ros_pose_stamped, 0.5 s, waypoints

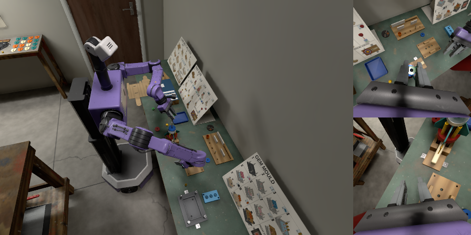R 433 -393 125, -39 40 -83, 72 70 0, 31. L 432 -156 275, 51 -30 -81, -51 -86 -1, 21. Base. Camera 296 -880 1171, 13 61 -78, 99 -16 4
right_pose: {position: {x: 0.4329, y: -0.3930, z: 0.1249}, orientation: {x: -0.371, y: -0.880, z: -0.115, w: 0.272}}
right_gripper: {position: 0.0305}
left_pose: {position: {x: 0.4324, y: -0.1558, z: 0.2751}, orientation: {x: 0.917, y: -0.254, z: 0.298, w: 0.079}}
left_gripper: {position: 0.0206}
base: {forward: 0.0000, left: 0.0000, turn_left: 0.000}

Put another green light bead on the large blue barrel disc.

right_pose: {position: {x: 0.4330, y: -0.3928, z: 0.1249}, orientation: {x: -0.371, y: -0.880, z: -0.115, w: 0.272}}
left_pose: {position: {x: 0.4291, y: -0.1615, z: 0.2730}, orientation: {x: 0.917, y: -0.254, z: 0.298, w: 0.080}}
left_gripper: {position: 0.0004}
